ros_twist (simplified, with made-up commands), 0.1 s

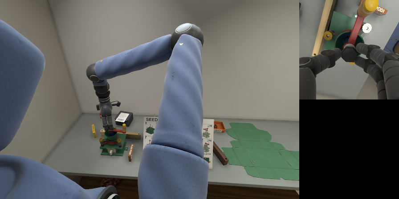R 621 134 216, 0 -1 -100, -92 -38 0, 26, tips 0 -26 177, 15 23 178, -15 22 178. Base. Camera 10 -239 798, 84 16 -51, 19 -98 -1

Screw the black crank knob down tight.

twist: {linear: {x: 0.000, y: 0.000, z: 0.000}, angular: {x: 0.00, y: 0.00, z: 0.00}}
gripper: {position: 0.010}
thumb: {thumb_x: 0.000, thumb_y: 0.164, thumb_z: -0.058}
index: {index_x: 0.000, index_y: -0.098, index_z: -0.037}
middle: {middle_x: 0.000, middle_y: -0.116, middle_z: -0.028}
cmd_vel: {linear: {x: 0.000, y: 0.000}, angular: {z: 0.00}}
